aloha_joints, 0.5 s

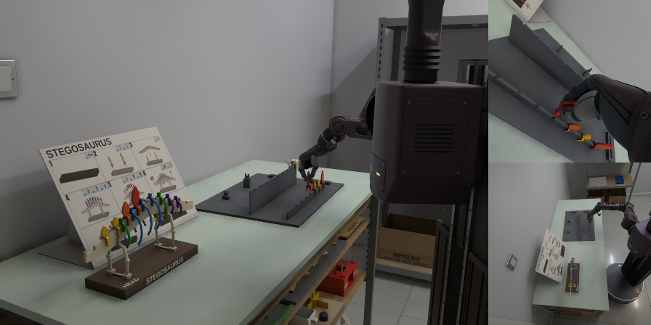R joints 116 137 -109 106 74 -57 -4, 197 -571 90, 0 0 -100, 91 -42 0, 0, tips 13 32 105, 20 45 106, 6 45 106, -9 36 47, -18 35 42. Torso joints 665. Base. Camera 342 908 474, 4 -97 -22, -100 -4 0
[2.018, 2.392, -1.905, 1.859, 1.295, -0.995, -0.070, 0.00, 0.013, 0.032, 0.105, 0.020, 0.045, 0.106, 0.006, 0.045, 0.106, -0.009, 0.036, 0.047, -0.018, 0.035, 0.042, 0.665, 0.000, 0.000, 0.000]

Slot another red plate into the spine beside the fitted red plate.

[2.071, 2.182, -1.945, 2.105, 1.096, -1.151, 0.419, 0.00, 0.014, 0.043, 0.101, 0.019, 0.039, 0.104, 0.005, 0.039, 0.103, -0.009, 0.036, 0.047, -0.018, 0.035, 0.042, 0.666, 0.000, 0.000, 0.000]
